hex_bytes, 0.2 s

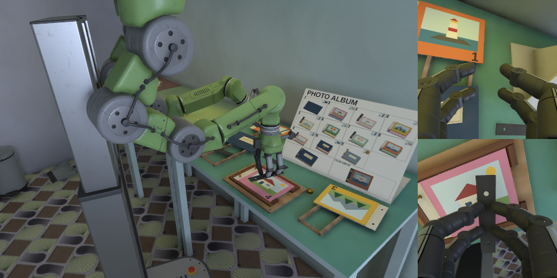R 171 530 772, 1 100 0, 31 -1 -95, 8, tips 18 -11 146, 18 13 146, -18 13 146, -18 -13 147. L 229 501 1114, 65 73 21, 61 -33 -72, 29, tips 18 23 146, 18 -22 146, -18 -23 146, -18 23 146. Base. Camera 611, -2 46 89, 100 5 0

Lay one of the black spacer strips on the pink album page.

77F6148547FD7EB631FFF800800800800800800800800800800800800800800800800800800C48800800800800800800800800800800800800800800800
